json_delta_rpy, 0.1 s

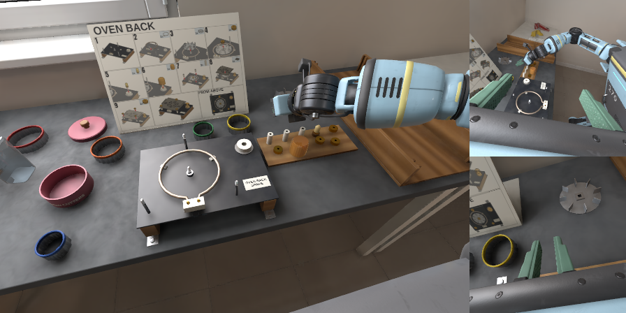R 688 -286 880, 73 -1 -69, -2 -100 0, 21. L 498 208 1220, 0 -95 -33, -100 0 0, 110. Base. Head -14 49. Camera 198 -20 1284, 64 -16 -75, -25 -97 0

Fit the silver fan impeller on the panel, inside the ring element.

{"right": {"position": {"x": 15.4, "y": -18.1, "z": -3.6}, "rotation": {"roll": 0.1, "pitch": -0.7, "yaw": 0.0}}}
